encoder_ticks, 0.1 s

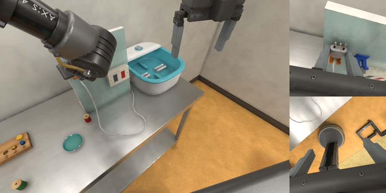R joints 149 31 -108 115 -84 51 168, 398 -226 456, 0 0 -100, 0 -100 0, 110. L joints 132 -12 -136 110 -72 -15 -131, 611 128 314, 77 36 -53, 43 -90 0, 34. Torso joints 836. Camera 126 -19 630, 65 -17 -75, -25 -97 0
3739,2406,821,3358,1096,2623,3965,110,3551,1912,503,3296,1231,1881,559,34,836

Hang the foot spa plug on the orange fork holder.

3740,2407,821,3359,1096,2623,3965,110,3536,1908,495,3290,1231,1871,563,1,836
